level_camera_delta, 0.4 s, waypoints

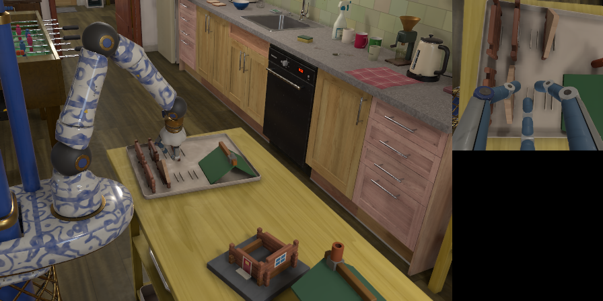R -171 796 1458, -12 88 45, 99 15 -4, 28, tips 0 -22 146, 19 11 147, -19 11 146. Base. Camera 900, 2 47 88, 100 -4 0

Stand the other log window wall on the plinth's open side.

R422529623513455492499t500501500i500500500m500499500 B500500500
